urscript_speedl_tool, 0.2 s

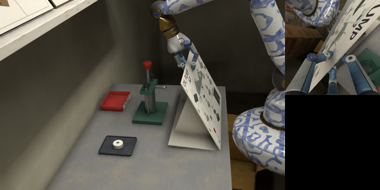R 155 479 1107, 44 89 -9, -88 45 17, 0, tips 0 -6 144, 1 6 144, -9 7 141. Base. Camera 721, -4 47 88, 100 8 0

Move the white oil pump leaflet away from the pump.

speedl(in_tool([0.000, -0.009, -0.008, 0.00, 0.00, 0.00]), a=5)
rq_move(186)
set_thumb([0.000, 0.000, 0.000])
set_index([0.001, -0.001, 0.006])
set_middle([0.000, 0.000, 0.000])
set_base([0.000, 0.000, 0.00])
